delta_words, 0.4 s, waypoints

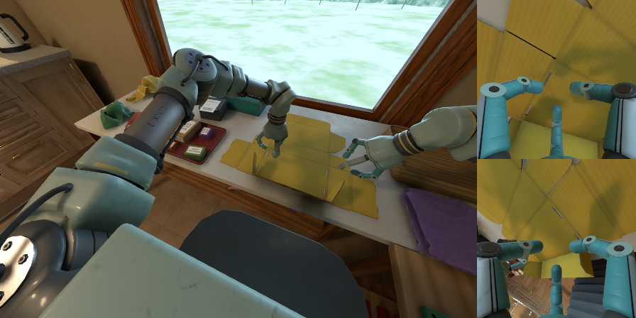R 350 411 329, -35 89 29, -18 24 -95, 45, tips 0 -31 134, 26 15 133, -26 15 133. L 141 489 476, 3 100 -2, 82 -1 57, 45, tips 0 30 134, 27 -15 134, -26 -15 133. Base. Head 23 49. Camera 521, 0 75 66, 100 0 0

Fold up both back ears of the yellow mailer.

R right 72 down 53 away 61 tipnear 7 ccw 8 tipright 11 close 3t500501499i499499499m501499499 L left 34 up 6 away 74 tipnear 1 tipright 4 close 1t500500499i499501499m501500499 B500500500 E500500
